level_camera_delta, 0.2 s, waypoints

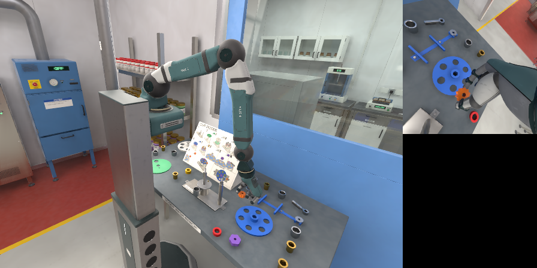R 223 589 662, -24 93 30, 72 37 -59, 23, tips 15 6 125, 21 45 118, 7 43 74. Base. Camera 729, 2 40 92, 100 -5 0

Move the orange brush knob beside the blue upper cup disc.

R535542383499511500485t501506501i499495497m500500500 B500500500
